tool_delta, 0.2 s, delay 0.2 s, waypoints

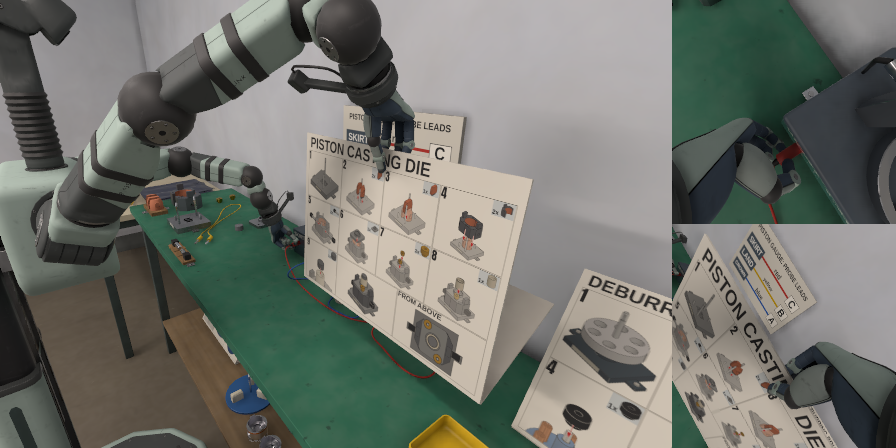R 73 123 541, 5 100 5, 62 -7 78, 0, tips 13 32 104, 18 42 106, 3 39 103, -11 36 101. L -129 529 1099, 75 60 -29, 39 -75 -54, 2, tips 14 -28 88, 16 -48 90, 5 -38 53, -8 -37 46. Base. Camera 570, 0 38 93, 100 0 0

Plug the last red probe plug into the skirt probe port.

R500501499500500500500t502540473i496477488m501488491r502494497 L503501500500501500498t503483491i504517489m500500500r500500500 B500501500
